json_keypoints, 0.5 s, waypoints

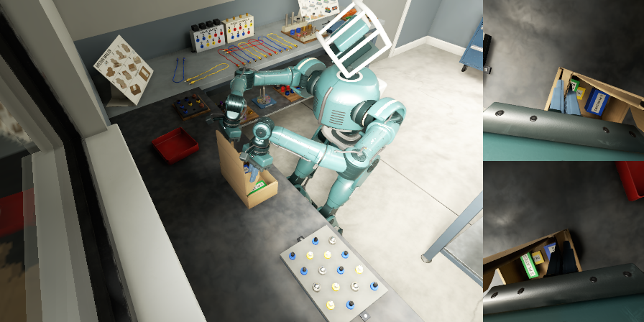R 585 -97 1056, 29 -4 -96, -13 -99 0, 2. L 587 100 1060, 29 4 -96, 11 -99 0, 2. Base. Camera 929 658 1831, -33 -61 -72, -84 53 -6
{"right": {"points": [550.3, -92.0, 1170.7, 586.7, -85.9, 1056.0, 583.7, -107.7, 1056.0]}, "left": {"points": [552.1, 95.3, 1174.5, 587.9, 88.7, 1059.7, 585.4, 110.6, 1059.8]}, "base": [0.0, 0.0, 0.000]}

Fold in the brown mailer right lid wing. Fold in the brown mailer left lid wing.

{"right": {"points": [469.0, -90.2, 1120.4, 553.4, -86.3, 1034.6, 551.0, -106.1, 1033.7]}, "left": {"points": [471.4, 95.4, 1124.5, 555.8, 89.3, 1038.9, 553.9, 109.3, 1037.9]}}
